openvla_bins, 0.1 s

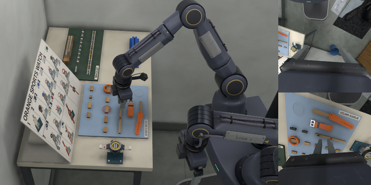R -73 46 1692, -6 66 75, 35 72 -60, 18. L 148 224 1230, -6 66 75, 25 74 -63, 110. Base. Camera 1384, 6 -66 -75

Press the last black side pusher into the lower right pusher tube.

129 128 138 127 141 143 43 128 128 128 128 128 128 255 128 128 128
